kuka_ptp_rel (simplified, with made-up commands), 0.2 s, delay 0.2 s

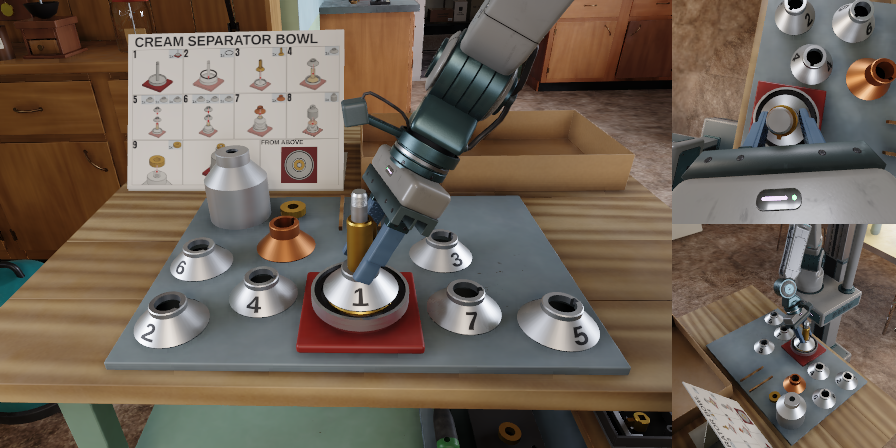R joints -32 19 -2 123 49 41 67, 379 311 91, -13 48 -87, 97 25 0, 43. Torso joints 459. Base. Camera -69 308 393, 87 5 -50, 5 -100 -3

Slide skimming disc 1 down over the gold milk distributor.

PTP_REL {A1 0.00, A2 0.11, A3 0.05, A4 -0.05, A5 0.07, A6 -0.04, A7 -0.05}
GRIP(61.7)
